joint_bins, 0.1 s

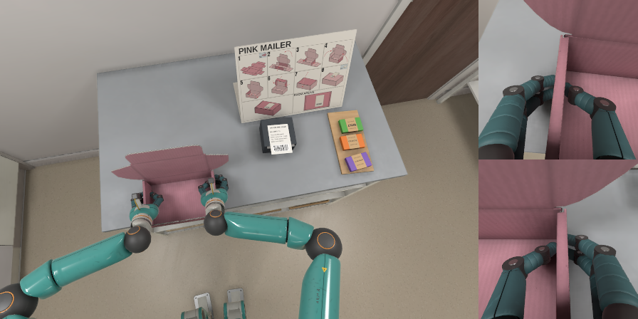R joints 72 45 -74 102 -152 73 -8, 586 -112 888, 71 -1 -71, 1 -100 3, 3, tips 0 -8 142, 12 13 146, -12 12 145. L joints 78 47 -80 105 -147 73 -1, 573 121 892, 68 4 -73, 4 -100 -1, 3, tips 0 11 143, 12 -9 144, -12 -10 144. Torso joints 481. Base. Camera 341 -154 1852, 30 -7 -95, -18 -98 1

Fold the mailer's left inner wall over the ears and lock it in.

128 128 128 128 128 128 128 0 128 128 128 128 128 128 128 128 128 127 128 128 127 127 127 128 0 128 132 130 128 125 130 128 126 130 128 128 128 128
